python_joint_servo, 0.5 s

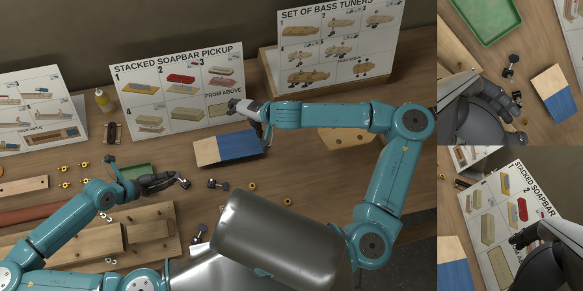R joints 104 44 -99 119 64 -55 50, 474 -86 226, 5 4 -100, 81 59 6, 96, tips 15 -12 123, 24 104 125, 6 106 125. L joints 92 81 -105 132 107 -38 138, 362 161 199, 20 -97 -12, 3 -12 99, 22, tips 15 -28 124, 23 -65 125, 6 -66 126. Torso joints 358. Base. Camera 18 88 1273, 36 -7 -93, -21 -98 0
right.servo_j([1.807, 0.760, -1.721, 2.075, 1.122, -0.952, 0.864])
right.gripper.move(0.096)
right.move_thumb(0.015, -0.012, 0.123)
right.move_index(0.024, 0.104, 0.125)
right.move_middle(0.006, 0.106, 0.125)
left.servo_j([1.598, 1.409, -1.824, 2.311, 1.867, -0.665, 2.407])
left.gripper.move(0.022)
left.move_thumb(0.015, -0.028, 0.124)
left.move_index(0.023, -0.065, 0.125)
left.move_middle(0.006, -0.066, 0.126)
torso.move(0.358)
base.move(0.000, 0.000, 0.000)

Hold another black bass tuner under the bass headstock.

right.servo_j([1.758, 0.732, -1.734, 1.993, 1.382, -0.783, 0.345])
right.gripper.move(0.067)
right.move_thumb(0.015, 0.011, 0.124)
right.move_index(0.023, 0.089, 0.125)
right.move_middle(0.006, 0.087, 0.125)
left.servo_j([1.593, 1.430, -1.817, 2.296, 1.905, -0.682, 2.356])
left.gripper.move(0.024)
left.move_thumb(0.015, -0.027, 0.124)
left.move_index(0.023, -0.067, 0.125)
left.move_middle(0.006, -0.067, 0.125)
